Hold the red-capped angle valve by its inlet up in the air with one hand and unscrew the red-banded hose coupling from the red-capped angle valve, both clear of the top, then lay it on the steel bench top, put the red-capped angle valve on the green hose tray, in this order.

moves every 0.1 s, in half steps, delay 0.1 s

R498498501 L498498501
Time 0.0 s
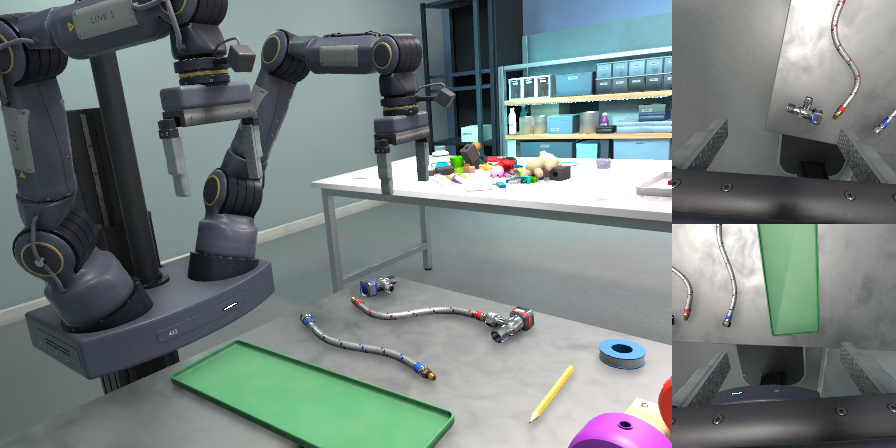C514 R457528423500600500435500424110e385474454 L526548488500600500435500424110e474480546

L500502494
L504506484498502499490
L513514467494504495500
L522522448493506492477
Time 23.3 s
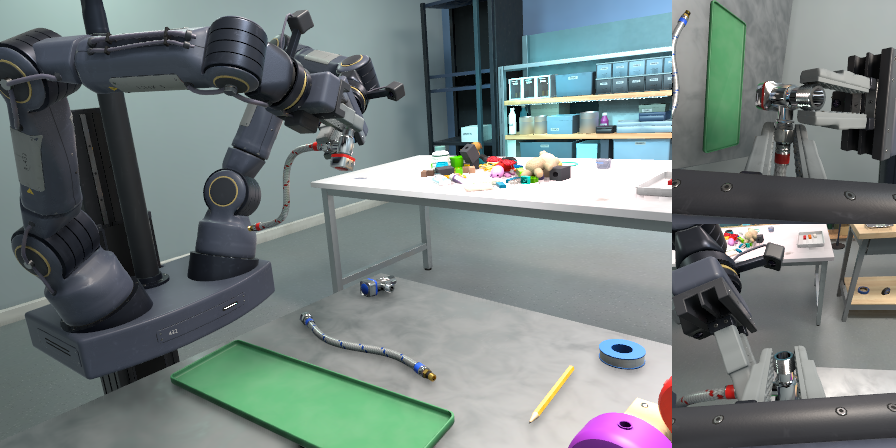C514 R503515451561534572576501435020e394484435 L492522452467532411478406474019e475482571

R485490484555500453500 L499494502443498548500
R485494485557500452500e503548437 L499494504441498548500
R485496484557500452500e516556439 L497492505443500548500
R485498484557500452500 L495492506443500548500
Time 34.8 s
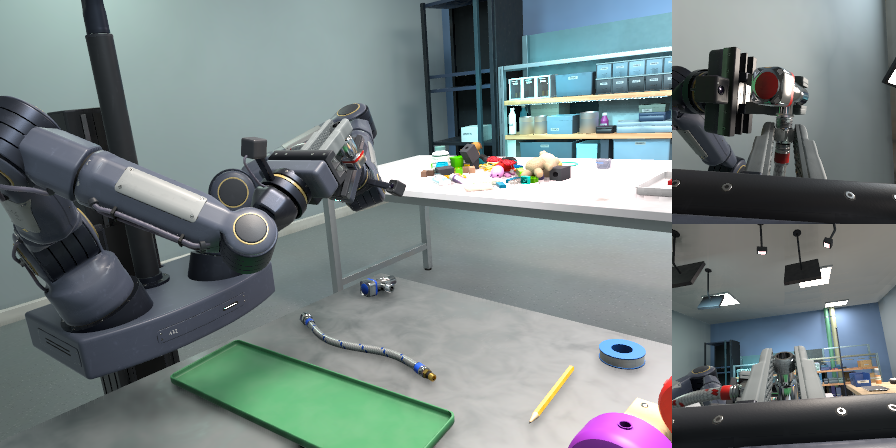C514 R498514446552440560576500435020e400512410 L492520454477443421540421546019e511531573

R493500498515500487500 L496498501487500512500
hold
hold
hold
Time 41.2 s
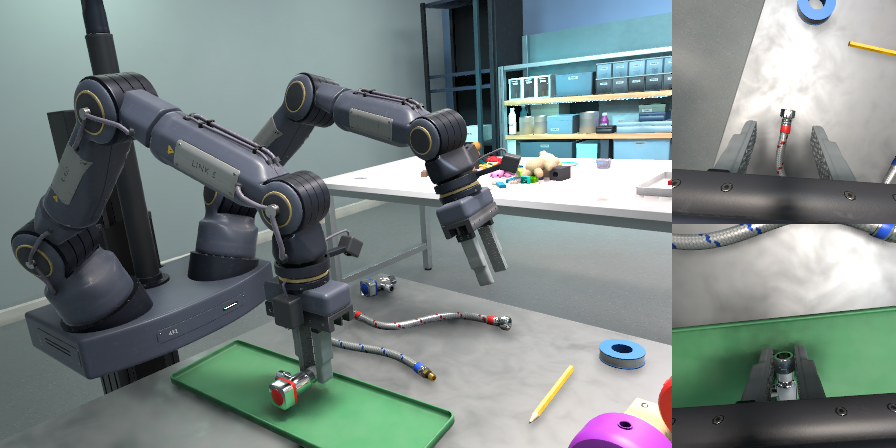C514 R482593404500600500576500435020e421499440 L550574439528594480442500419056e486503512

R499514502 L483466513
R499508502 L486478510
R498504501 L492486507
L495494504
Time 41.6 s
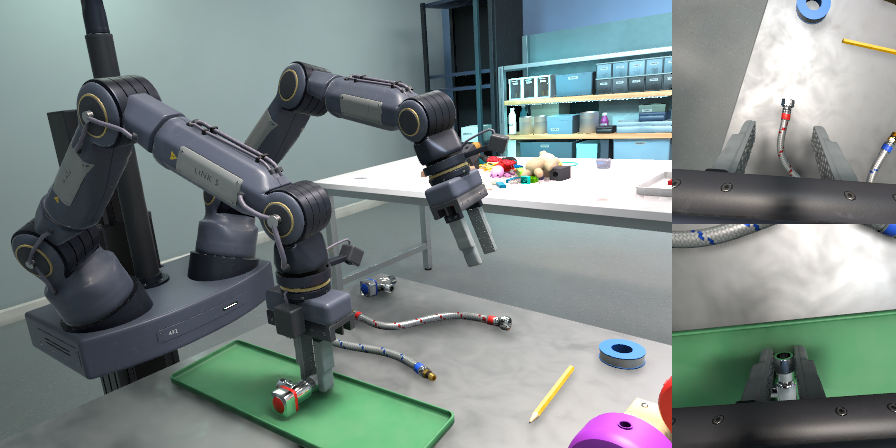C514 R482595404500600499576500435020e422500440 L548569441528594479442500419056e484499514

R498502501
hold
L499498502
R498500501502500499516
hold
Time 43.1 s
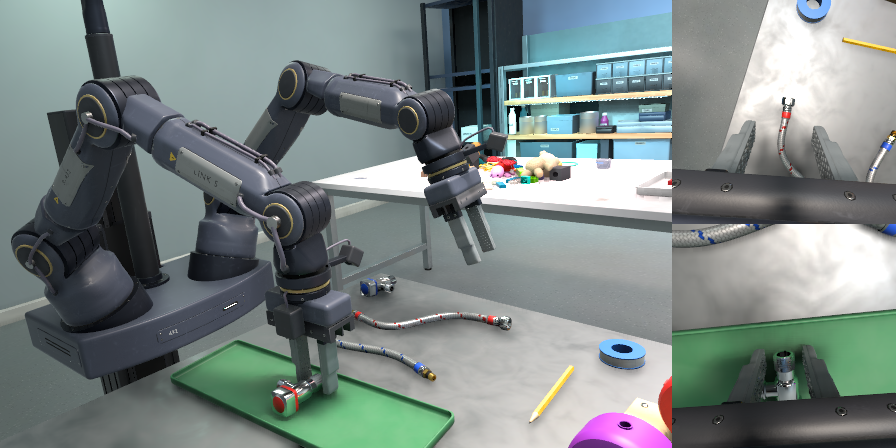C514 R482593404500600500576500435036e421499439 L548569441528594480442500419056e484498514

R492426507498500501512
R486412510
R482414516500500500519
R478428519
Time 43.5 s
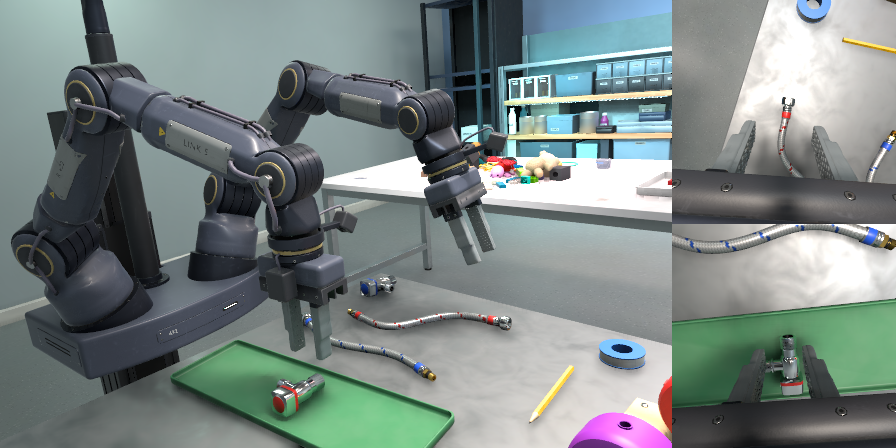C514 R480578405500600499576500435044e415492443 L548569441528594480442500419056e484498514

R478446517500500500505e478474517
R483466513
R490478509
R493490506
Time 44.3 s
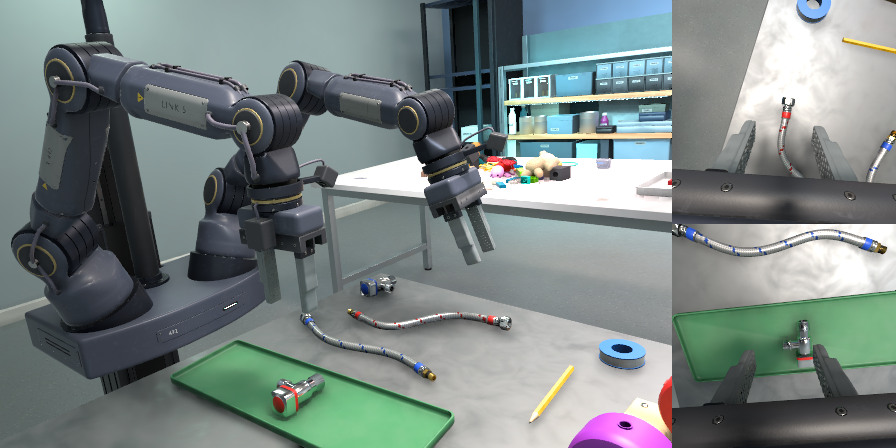C514 R476568409500600500576500435056e410487446 L548569441528594480442500419056e484498514

R498498501
hold
hold
hold
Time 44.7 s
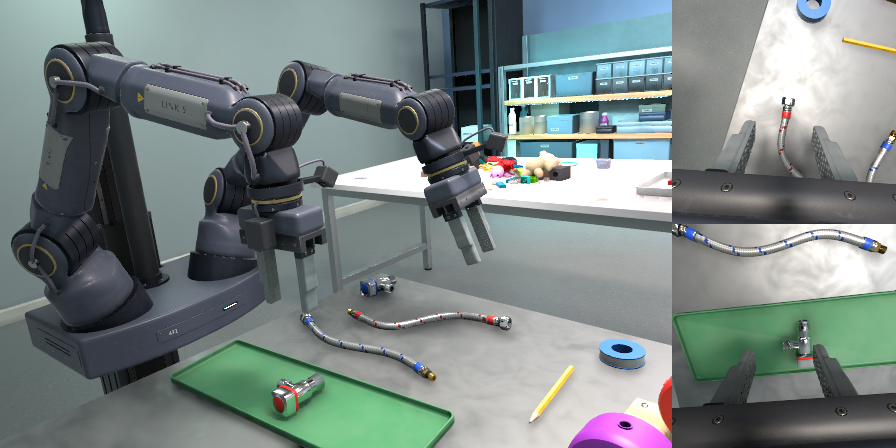C514 R476568409500600500576500435056e410487446 L548569441528594480442500419056e484498514

hold
hold
hold
hold
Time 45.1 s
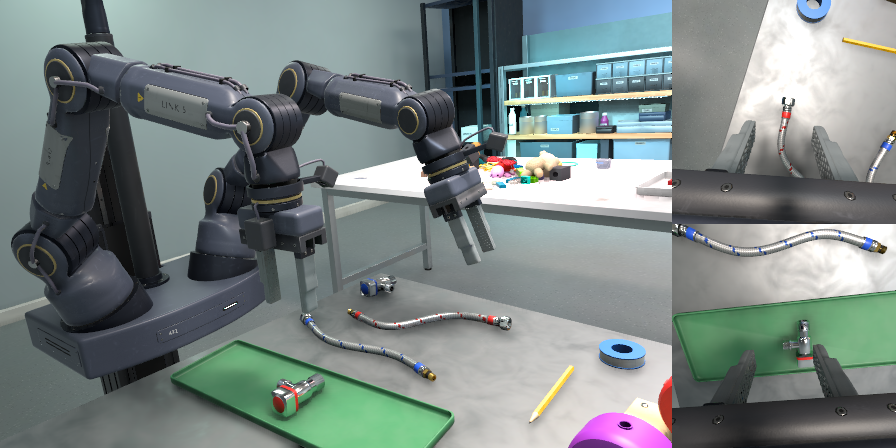C514 R476568409500600500576500435056e410487446 L548569441528594480442500419056e484498514

done
